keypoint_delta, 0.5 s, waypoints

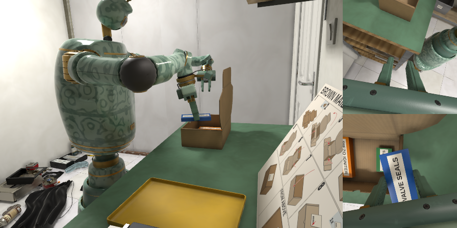R 81 216 869, 23 97 -2, -8 0 -100, 53. L 190 190 1374, -13 75 -65, -98 -1 19, 27. Base. Camera 349, -1 23 97, 100 6 0

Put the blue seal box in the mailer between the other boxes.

R569524622514500474479501498 L500500500500500500500500500 B500500500
